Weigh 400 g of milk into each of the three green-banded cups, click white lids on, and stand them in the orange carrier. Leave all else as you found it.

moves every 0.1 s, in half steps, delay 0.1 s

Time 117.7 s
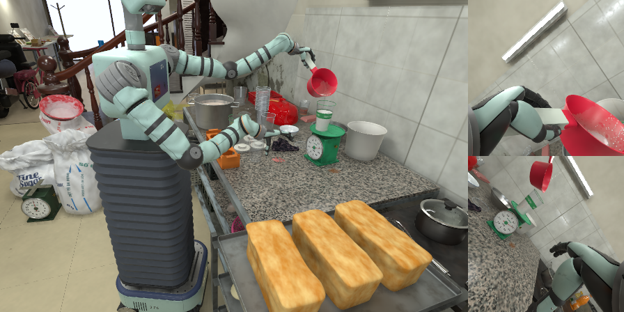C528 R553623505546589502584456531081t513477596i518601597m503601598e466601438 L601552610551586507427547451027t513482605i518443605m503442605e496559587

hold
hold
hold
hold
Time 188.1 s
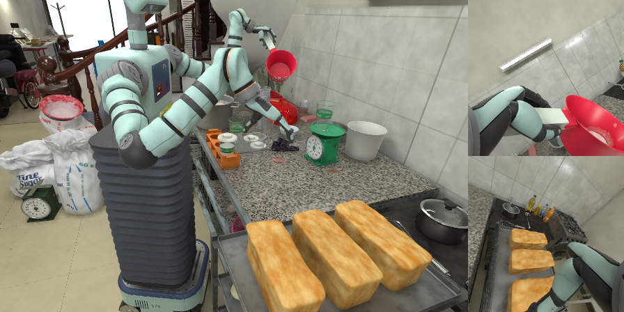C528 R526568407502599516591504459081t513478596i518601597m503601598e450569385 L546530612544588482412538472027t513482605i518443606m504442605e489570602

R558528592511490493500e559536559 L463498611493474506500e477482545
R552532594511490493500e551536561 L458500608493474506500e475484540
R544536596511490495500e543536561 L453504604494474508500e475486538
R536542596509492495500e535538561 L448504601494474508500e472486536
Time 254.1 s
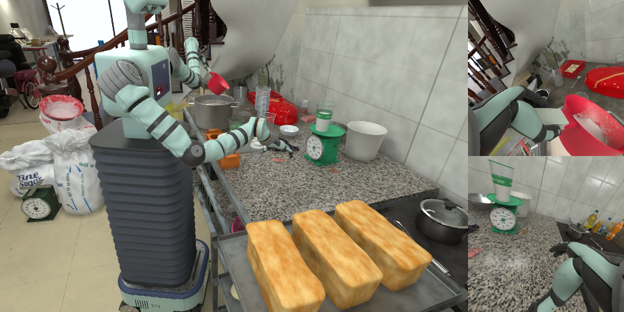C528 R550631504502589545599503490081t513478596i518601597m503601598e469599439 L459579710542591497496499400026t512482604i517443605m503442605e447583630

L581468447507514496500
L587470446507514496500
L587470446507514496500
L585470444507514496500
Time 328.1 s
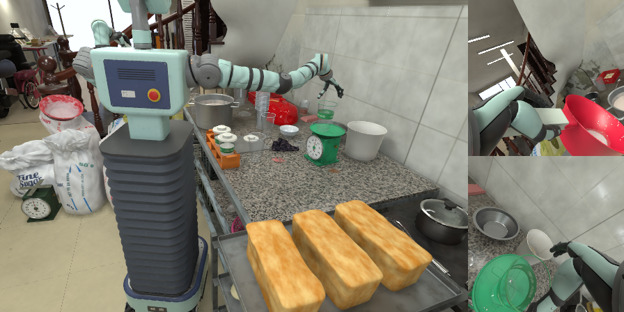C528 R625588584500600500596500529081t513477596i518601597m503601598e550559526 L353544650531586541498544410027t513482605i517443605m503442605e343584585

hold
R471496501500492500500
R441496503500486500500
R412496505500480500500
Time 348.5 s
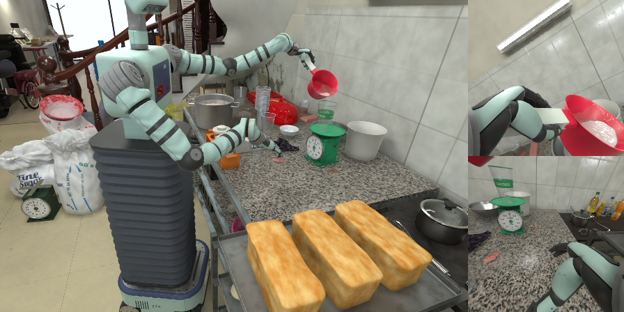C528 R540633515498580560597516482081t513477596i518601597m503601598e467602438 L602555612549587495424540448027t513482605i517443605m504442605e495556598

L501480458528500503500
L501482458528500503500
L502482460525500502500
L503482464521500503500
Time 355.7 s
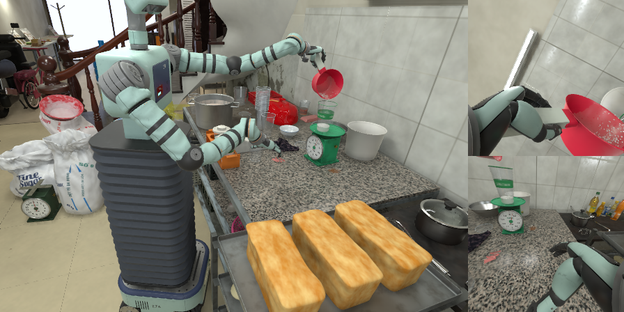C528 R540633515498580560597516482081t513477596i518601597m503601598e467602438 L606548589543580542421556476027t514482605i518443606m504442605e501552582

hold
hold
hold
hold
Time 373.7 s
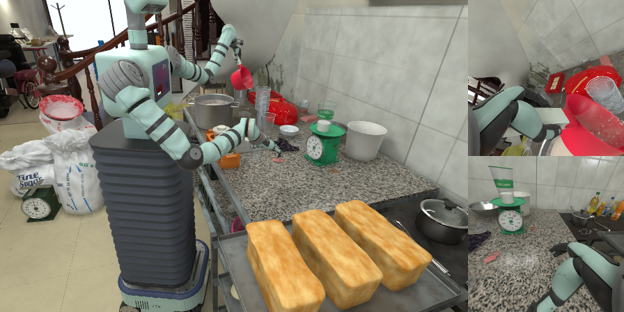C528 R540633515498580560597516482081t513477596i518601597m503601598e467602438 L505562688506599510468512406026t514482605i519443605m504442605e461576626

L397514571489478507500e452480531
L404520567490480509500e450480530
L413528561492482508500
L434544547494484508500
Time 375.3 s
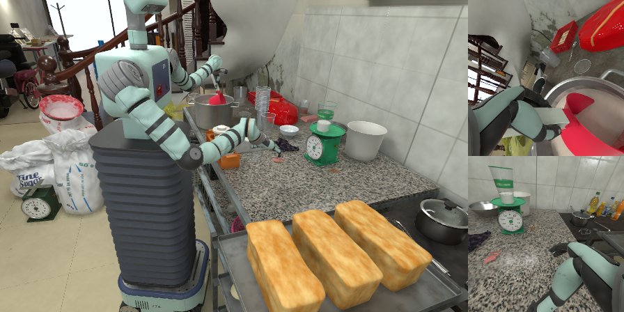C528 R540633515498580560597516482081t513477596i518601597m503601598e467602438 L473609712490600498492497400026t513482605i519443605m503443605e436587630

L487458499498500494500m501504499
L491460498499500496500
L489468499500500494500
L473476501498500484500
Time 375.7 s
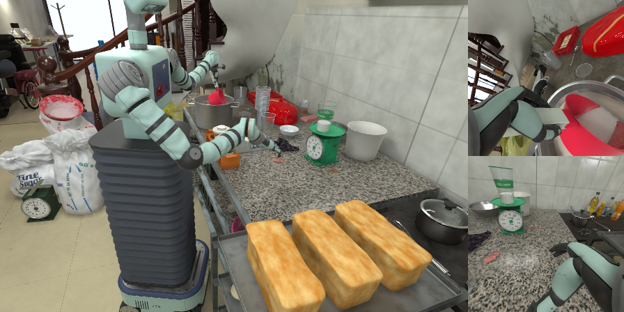C528 R540633515498580560597515482081t513477596i518601597m503601598e467602438 L471603712495600497492497400027t513482605i517442606m504442605e436586631

L455484504495500474500t501485496i500511497m500505498
L445484504496500468500t501483496i500512497m500506498
L443480505495500466500t502481495i500513496
L450476505496500468500
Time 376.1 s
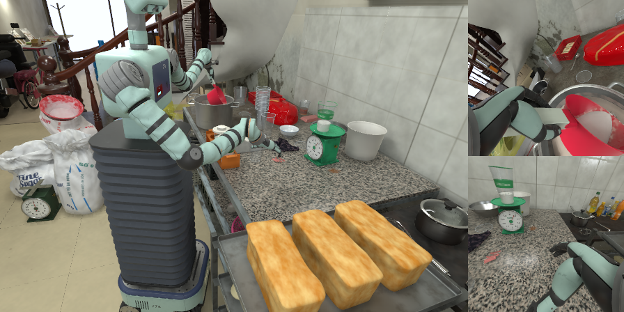C528 R540633515498580560597516482081t513477596i518601597m503601598e467602438 L464599713513599495491496400027t513482605i518442606m503442605e431587631

L461472502497500472500i499513496
L471474501497500480500
L479480499498500486500
L487488497499500490500
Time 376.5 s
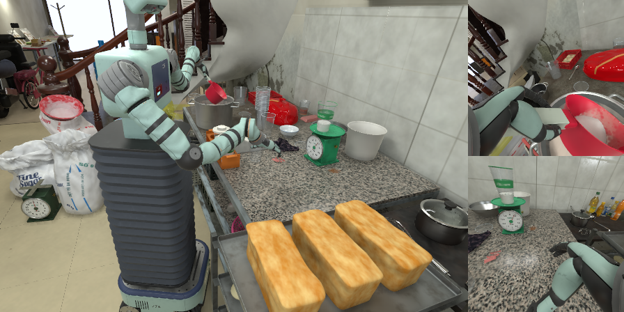C528 R540633515498580560597516482081t513477596i518601597m503601598e467602438 L455595714533594492490495401026t513482605i518443606m503442605e427587631

L491492498498498494500
hold
L498494499499500498500
L497494497
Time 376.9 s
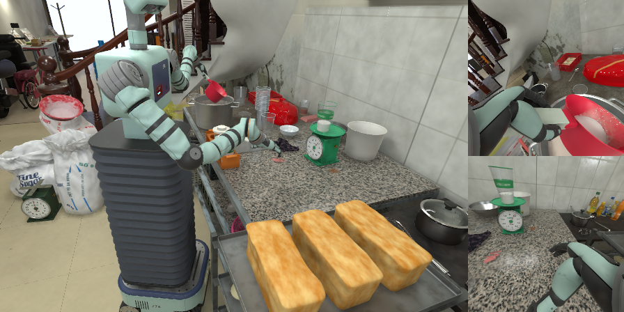C528 R540633515498580560597516482081t513477596i518601597m503601598e467602438 L454593715538592492491495401026t513482605i518443606m503442605e426587631

L497492497
hold
hold
hold
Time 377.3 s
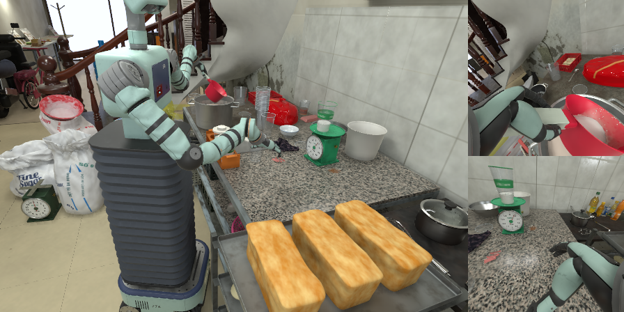C528 R540633515498580560597516482081t513477596i518601597m503601598e467602438 L454593715538592491490495401027t513482605i518443605m503442605e426587631

hold
hold
L499494498
hold
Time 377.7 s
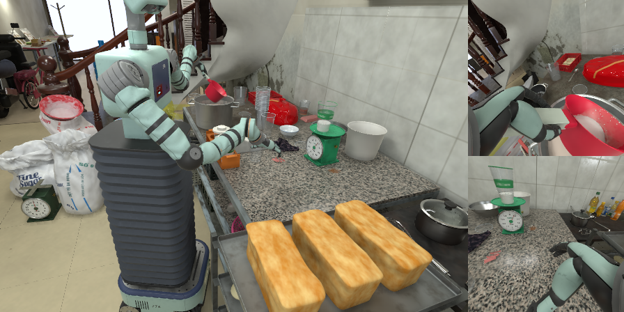C528 R540633515498580560597516482081t513477596i518601597m503601598e467602438 L454593715538592491490495401027t513482605i518443605m503442605e426587631

hold
hold
L497478495501500498500
L498460494501500496500
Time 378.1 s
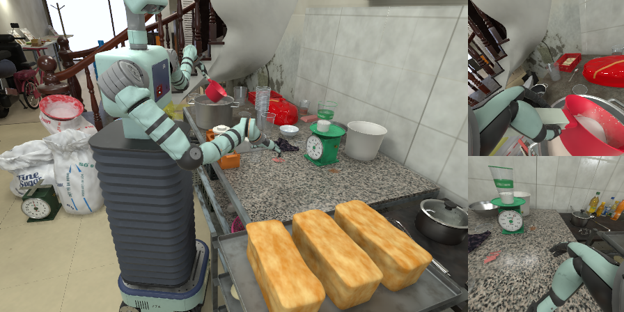C528 R540633515498580560597516482081t513477596i518601597m503601598e467602438 L454593715538592491490495401027t513482605i518443605m503442605e427587631

L507444488501502496500
L518436481501504496500
L539438469503508495500
L560444459505510495500
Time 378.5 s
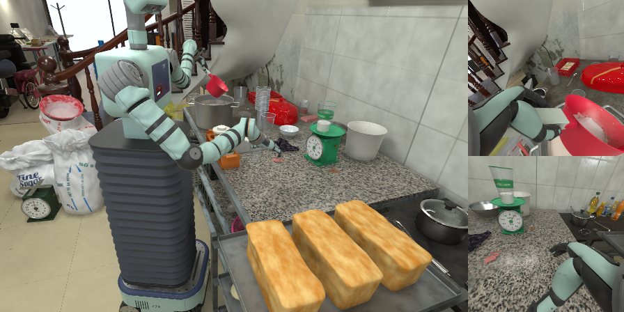C528 R540633515498580560597515482081t513477596i518601597m503601598e467602438 L456583713540591492489496401027t513482605i518443605m503442605e429584633

L576454451505512495500
L583458445507514496500
L585460444507514496500t500481495e534504489
L585462444507514496500
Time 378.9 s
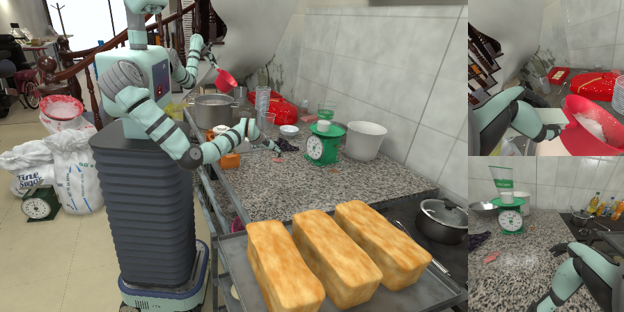C528 R540633515498580560597516482081t513477596i518601597m503601598e467602438 L473573703542590493480501402027t513482605i517443605m503442605e438584631

L585462444507514496500
L585462444507514494500
L585462444507514494500
L584462442507516496500
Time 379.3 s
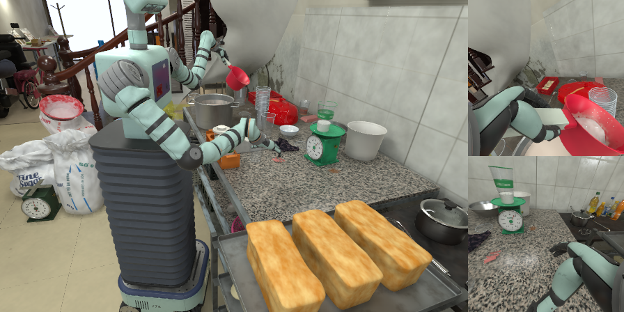C528 R540633515498580560597515482081t513477596i518601597m503601598e467601438 L492565691543590494471508405026t512482605i518443605m503442605e446584629

L585464440507516496500
L584468441507514494500
L584470441507514494500
L584472441507514494500
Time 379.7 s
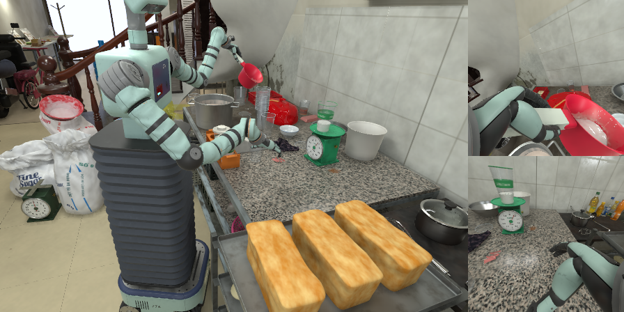C528 R540633515498580560597516482081t513477596i518601597m503601598e467601438 L512558679544590494461514409026t512482605i518443605m503442605e455581627

L583476439507514496500t503481495
L582480437507514496500
L584482436507516494500
L582484437507516494500
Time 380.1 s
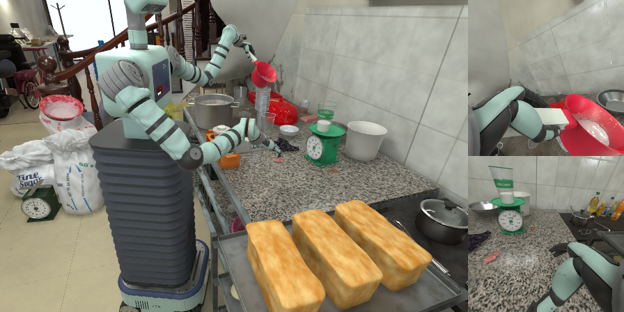C528 R540633515498580560597515482081t513477596i518601597m503601598e467601438 L531554666545589495452520414026t512482605i518443605m503442605e463578624

L582484435507514494500
L581488433507514494500
L581492433509514495500
L583494432509516495500
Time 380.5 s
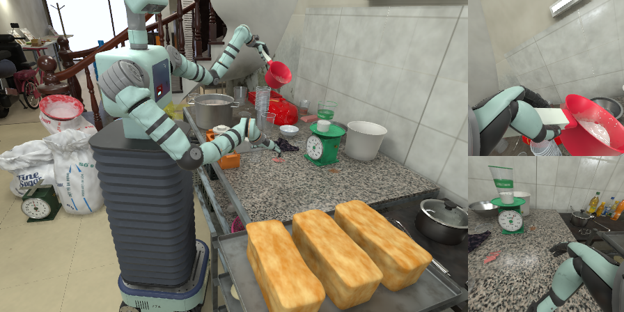C528 R540633515498580560597515482081t513477596i518601597m503601598e467602438 L550551652547588495444525421026t513482605i518443605m503442605e472575619

L583496430507516494500
L580498429507514494500
L580500429509514495500
L580500429509514494500
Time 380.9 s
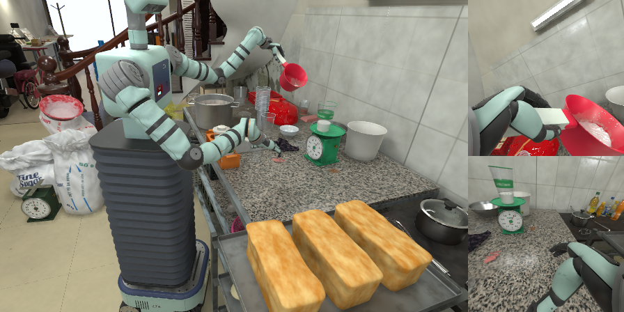C528 R540633515498580560597516482081t513477596i518601597m503601598e467602438 L569552638548588495436531430026t513482605i518443605m503442605e480571613

L580500429507514494500
L581498431507516496500
L579500431509516495500
L574500435509514494500
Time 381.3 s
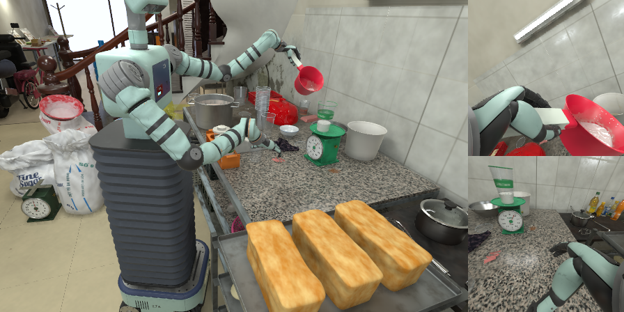C528 R540633515498580560597515482081t513477596i518601597m503601598e467602438 L588552623549587495429536439026t513482605i518443605m503442605e489565604

L556506448507510494500
L535510462505506497500
L517500464514504498500
L508486459525502502500
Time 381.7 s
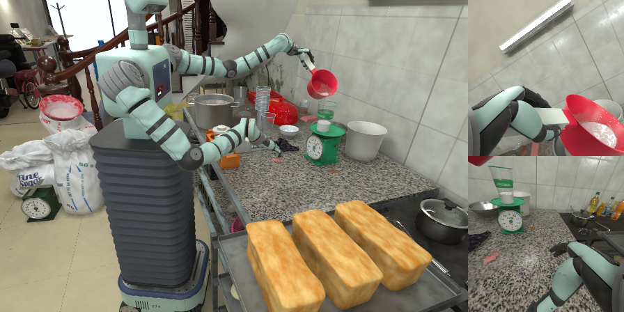C528 R540633515498580560597516482081t513477596i518601597m503601598e467602439 L602554612550586496426541447026t513482605i518443605m503442605e495558596

L503482458530500502500
L501480458528500503500
L502482460524500504500
L503482464523500502500
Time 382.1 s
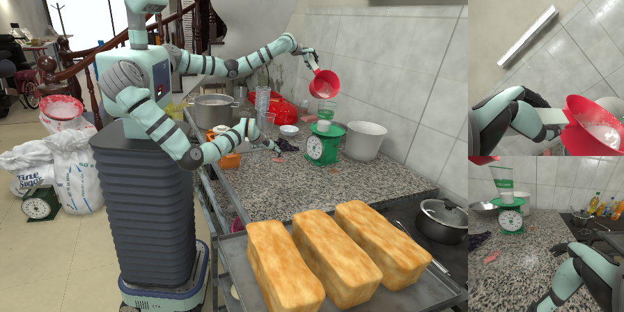C528 R540633515498580560597516482081t513477596i518601597m503601598e467602438 L604552604548587513424549456027t513482605i518443605m503442605e497557591

L501484465523500502500
L501484465521500503500
L501484465521500503500
L500488463522500505500
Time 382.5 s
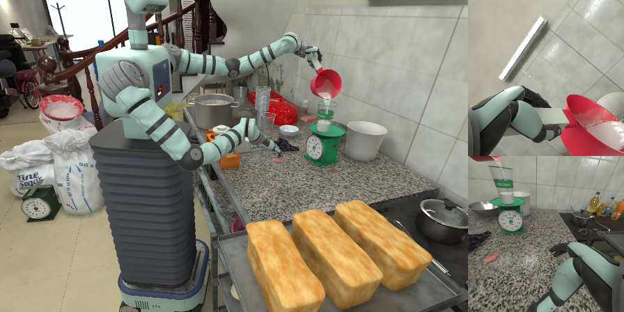C528 R540633515498580560597516482081t513477596i518601597m503601598e467602439 L605549597546584528423553465027t513482605i518443605m503442605e499555586

L500488463523500502500
L501490465521500503500
L500492477513500501500
hold
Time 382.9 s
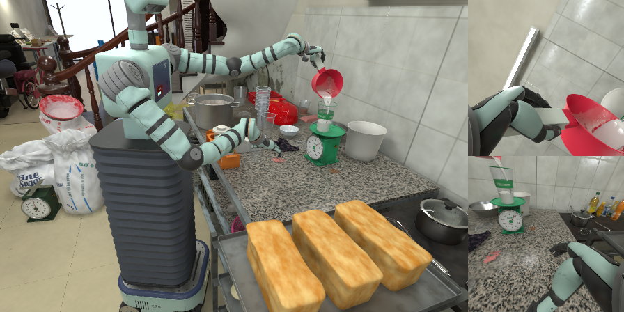C528 R540633515498580560597516482081t513477596i518601597m503601598e467602439 L606548590543580542421556474026t513482605i518443605m503442605e501553581

hold
L494496500500500500500
hold
hold
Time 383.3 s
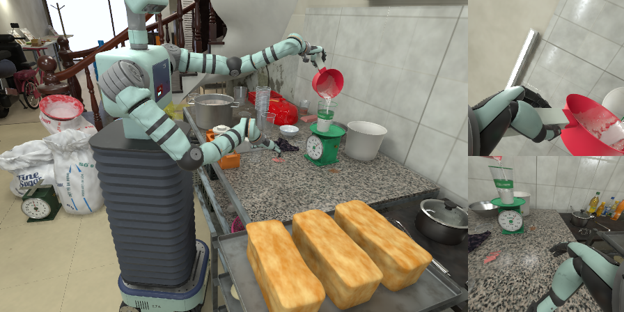C528 R540633515498580560597516482081t513477596i518601597m503601598e467602439 L606547589543579543421556475026t513482605i518443605m503442605e501553580

hold
hold
L495498497
L493498498
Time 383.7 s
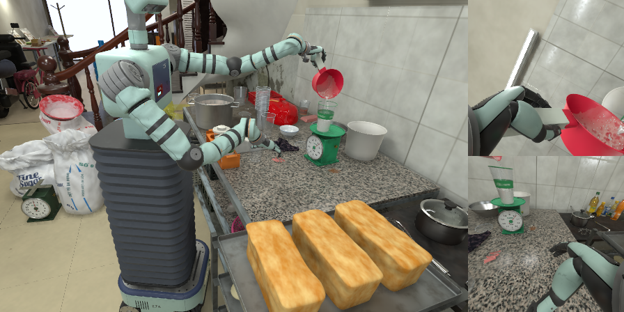C528 R540633515498580560597516482081t513477596i518601597m503601598e467602439 L606547589543579543421556475026t513482605i518443605m503442605e501553580

hold
hold
hold
hold
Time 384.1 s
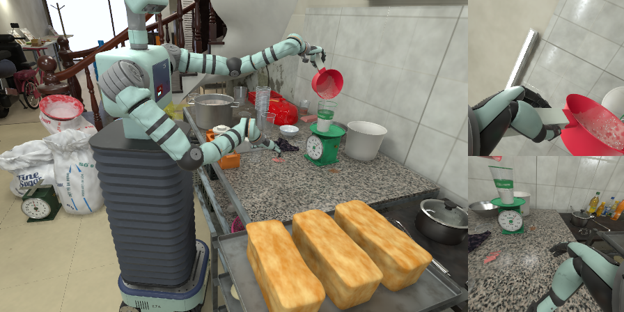C528 R540633515498580560597516482081t513477596i518601597m503601598e467602439 L606548589543579543421556475026t513482605i518443605m503442605e501553580

hold
hold
hold
hold
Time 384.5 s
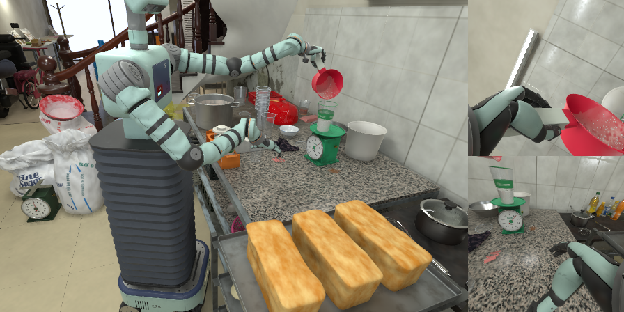C528 R540633515498580560597516482081t513477596i518601597m503601598e467602439 L606548589543579543421556475026t513482605i518443605m503442605e501553580

hold
L494498524485500498500
L489500551472500497500
L473492555477496500500
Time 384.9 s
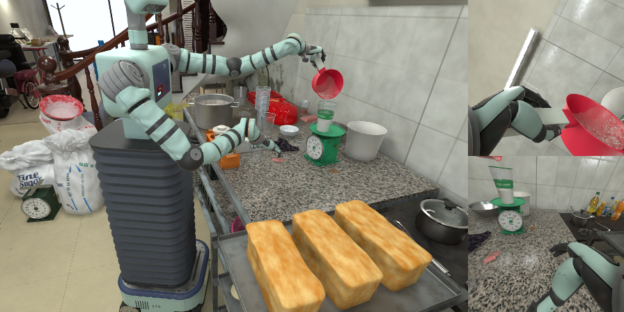C528 R540633515498580560597516482081t513477596i518601597m503601598e467602439 L606548591543581540421556473026t513482605i518443605m503442605e501553582

L458486551488490501500e489512536
L436490565490484503500
L420502581491482505500
L414508589489480507500
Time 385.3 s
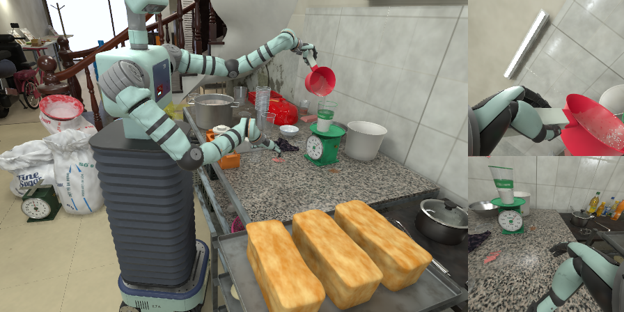C528 R540633515498580560597516482081t513477596i518601597m503601598e467602439 L597547604541586531424551460026t513482605i518443605m503442605e497558591

L412510590489478507500
L410510590489476507500
L412508590489478507500
L412508590489478507500
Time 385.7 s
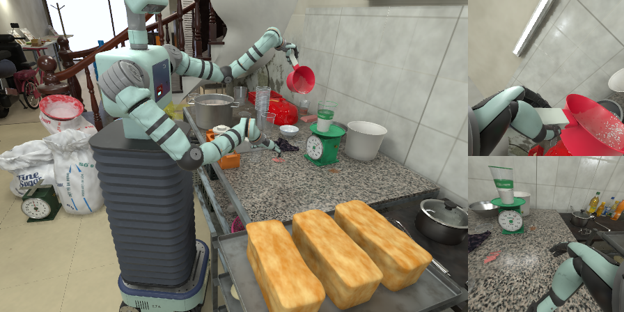C528 R540633515498580560597516482081t513477596i518601597m503601598e467602439 L578550624533590529429544445026t513482605i518443605m503442605e490568601

L410510588489476507500e469518537
L408510589489476507500
L407510587488478507500
L407510585488478509500
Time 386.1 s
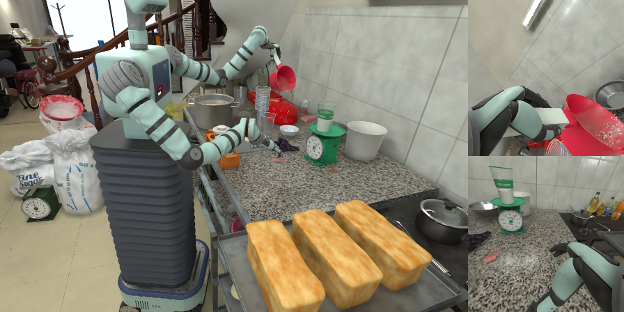C528 R540633515498580560597516482081t513477596i518601597m503601598e467602438 L558553644524593526438536430026t513482605i518443605m503442605e482573609

L406510583490478509500
L405510579489478507500
L403510580489478507500e466504530
L401512578489478507500e465502532
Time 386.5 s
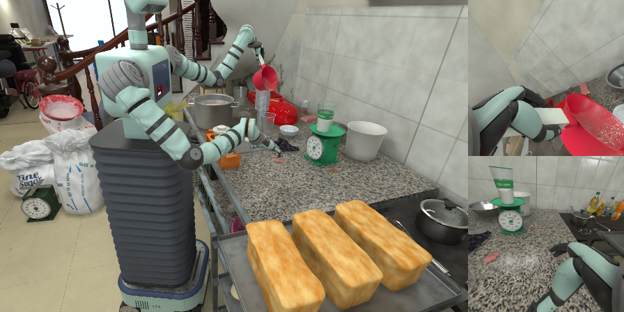C528 R540633515498580560597516482081t513477596i518601597m503601598e467602438 L538556663516597520448526419026t513482605i518443605m503442605e476576615

L398512577489476507500e466500530
L398512575489478507500e466498530
L398512575489478507500e465494532
L397514573489478507500e461492533
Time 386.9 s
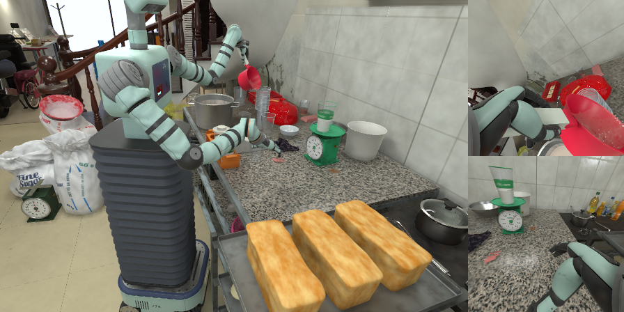C528 R540633515498580560597516482081t513477596i518601597m503601598e467601438 L516560680509599514461516409026t513482605i518443605m503442605e468576622

L397512571490478509500e459486534
L395512571490478509500e455482535
L395514571489478507500e452480536
L402520567491480506500e449482532
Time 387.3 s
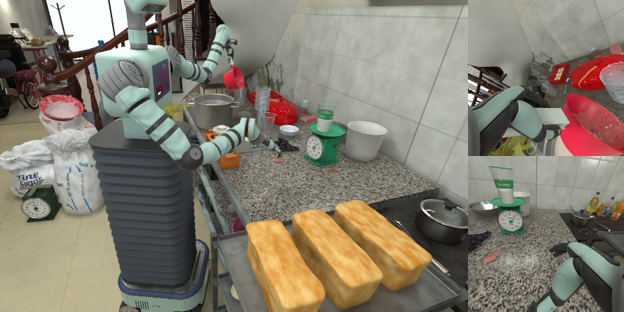C528 R540633515498580560597516482081t513477596i518601597m503601598e467601438 L493564696502600505476506403026t513482605i518443605m503442605e459574629

L415530560491482506500e449488526
L433546545493486506500e453502517
L454564531496488507500
L476582517500492506500
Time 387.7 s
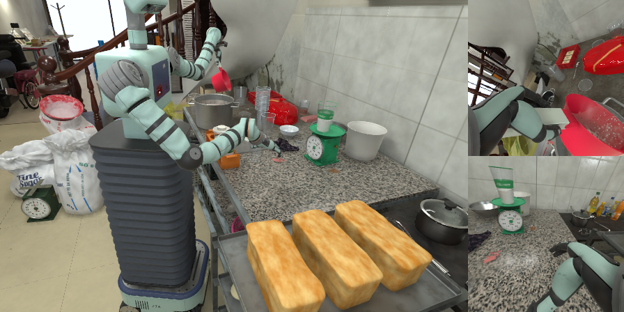C528 R540633515498580560597516482081t513477596i518601597m503601598e467601438 L475572709498600498488498401026t513482605i518443605m503442605e448572634

L491596506502498506500
L498598501502500506500
L501596498
L501592496501500502500
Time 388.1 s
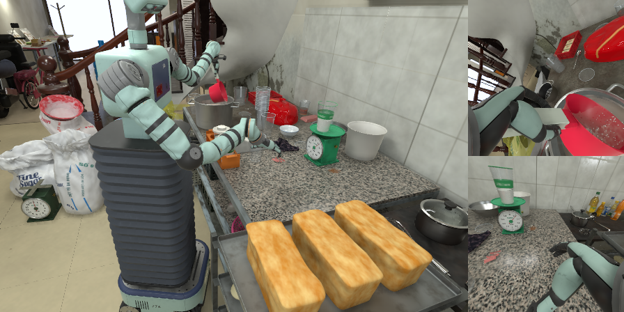C528 R540633515498580560597516482081t513477596i518601597m503601598e467601438 L472592712493600497492497400026t513482605i518443605m503442605e442581632

L499580496
L497552497
L497522497
L491498498501500496500e486502504
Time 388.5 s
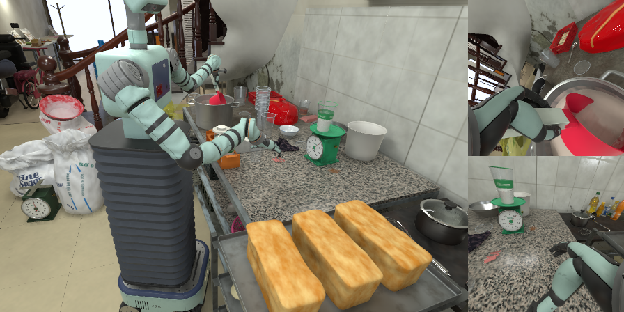C528 R540633515498580560597516482081t513477596i518601597m503601598e467601438 L472610712492600497492497400026t513482605i518443605m503442605e438588629

L485484500500500492500
L485468500498500492500
L489458499498500494500
L491460498
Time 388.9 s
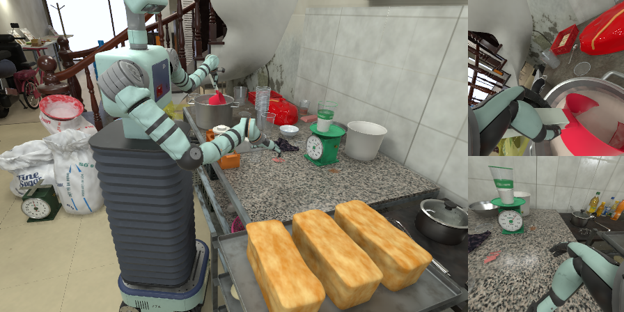C528 R540633515498580560597516482081t513477596i518601597m503601598e467601438 L471608712497600497492497400026t513482605i518443605m503442605e436588629

L487468499500500494500
L473478501497500482500
L455486504495500472500
L446486506496500468500
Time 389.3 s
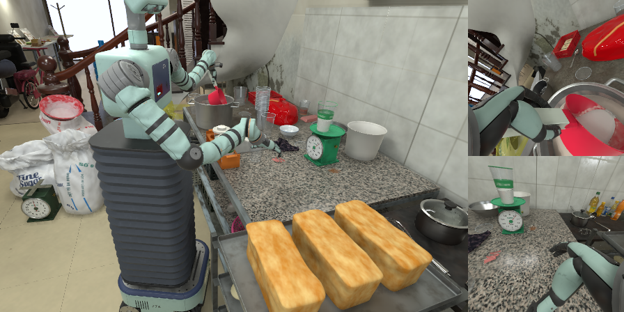C528 R540633515498580560597516482081t513477596i518601597m503601598e467601438 L469602713502600497491497400026t513482605i518443605m503442605e435587630

L446480506495498466500
L453476502496498468500
L463472502497500474500
L473476501497500480500
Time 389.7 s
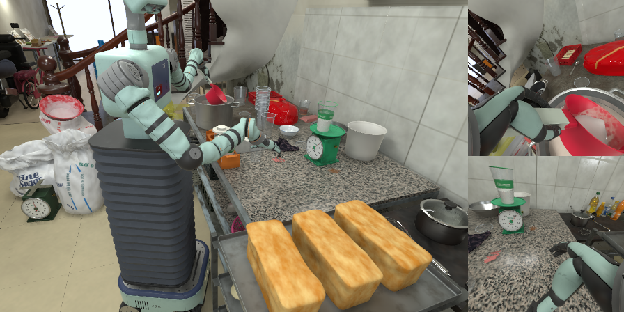C528 R540633515498580560597515482081t513477596i518601597m503601598e467601438 L458599714526596493491495401026t513482605i518443605m503442605e430589630

L479482499498500484500
L485488500499500490500
L491492498498500494500
hold
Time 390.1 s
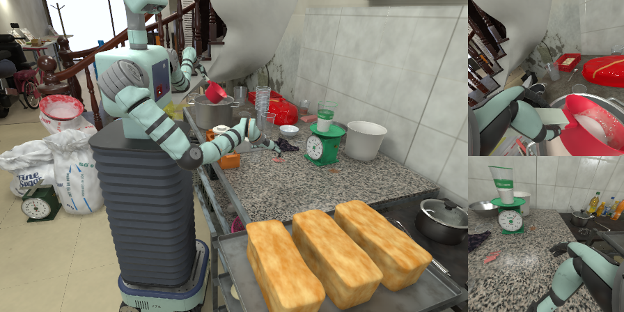C528 R540633515498580560597516482081t513477596i518601597m503601598e467601438 L454595715540591491490495401027t513482605i518443605m503442605e428588630

L498492499
hold
L497494497
L497494497
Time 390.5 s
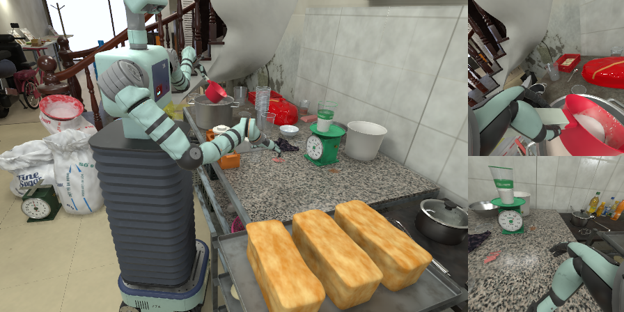C528 R540633515498580560597516482081t513477596i518601597m503601598e467601438 L453595715541591490490494401027t513482605i518443605m503442605e428587631

hold
hold
hold
hold
